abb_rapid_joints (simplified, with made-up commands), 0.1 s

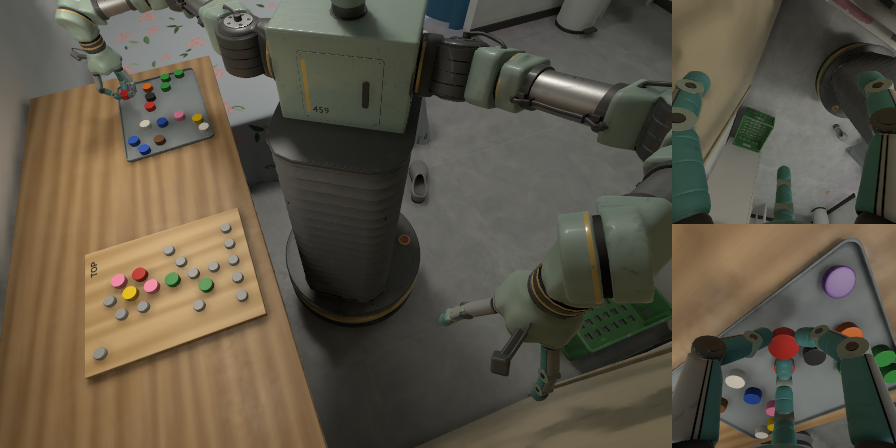R joints 94 136 -99 77 -122 100 -59, -84 -746 838, 0 0 -100, -86 51 0, 26, tips 0 -21 146, 18 10 146, -18 11 146. L joints 117 52 -103 93 -114 120 -91, 495 328 1043, 0 0 -100, 0 -100 0, 142, tips 0 82 147, 71 -41 147, -71 -41 147. Torso joints 304. Base. Camera 687 148 1574, -50 -15 -85, -23 97 -4
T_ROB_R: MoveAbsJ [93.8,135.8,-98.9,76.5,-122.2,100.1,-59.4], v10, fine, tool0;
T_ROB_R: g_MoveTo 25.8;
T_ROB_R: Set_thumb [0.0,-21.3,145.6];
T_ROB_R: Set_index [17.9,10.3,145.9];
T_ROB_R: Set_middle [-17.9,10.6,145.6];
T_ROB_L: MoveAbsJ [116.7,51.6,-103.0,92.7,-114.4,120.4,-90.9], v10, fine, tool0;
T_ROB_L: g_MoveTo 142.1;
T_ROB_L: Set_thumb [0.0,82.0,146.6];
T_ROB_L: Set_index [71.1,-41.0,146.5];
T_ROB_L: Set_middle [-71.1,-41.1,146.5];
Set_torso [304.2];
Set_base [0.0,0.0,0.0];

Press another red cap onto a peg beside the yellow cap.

T_ROB_R: MoveAbsJ [91.4,135.3,-95.7,88.2,-123.2,103.1,-49.1], v500, fine, tool0;
T_ROB_R: g_MoveTo 10.8;
T_ROB_R: Set_thumb [0.0,-12.3,141.6];
T_ROB_R: Set_index [6.0,3.1,139.9];
T_ROB_R: Set_middle [-7.3,4.4,139.9];
T_ROB_L: MoveAbsJ [116.5,51.6,-103.0,92.8,-114.5,120.3,-90.7], v20, fine, tool0;
Set_torso [305.0];
